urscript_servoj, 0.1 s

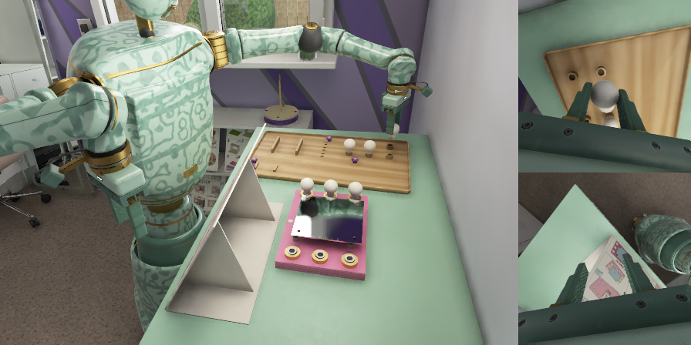R joints 141 77 -116 120 -117 121 100, 394 -369 283, 0 0 -100, -99 17 0, 53. L joints 104 49 -115 48 -98 89 -35, 591 504 123, 2 -2 -100, -10 -99 1, 38. Torso joints 275. Base. Camera 889 -651 700, -50 68 -54, 83 56 -7
servoj([2.4605, 1.3491, -2.0318, 2.0927, -2.0427, 2.1037, 1.7496]) # right
rq_move(132) # right
servoj([1.8211, 0.8519, -2.0156, 0.8435, -1.7089, 1.5471, -0.6184]) # left
rq_move(168) # left
set_torso([0.275])
set_base([0.000, 0.000, 0.0000])

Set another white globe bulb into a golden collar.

servoj([2.4598, 1.3516, -2.0334, 2.0889, -2.0436, 2.1026, 1.7444]) # right
servoj([1.8230, 0.8503, -2.0166, 0.8470, -1.7116, 1.5475, -0.6136]) # left
rq_move(190) # left
set_base([0.008, -0.035, -0.0001])
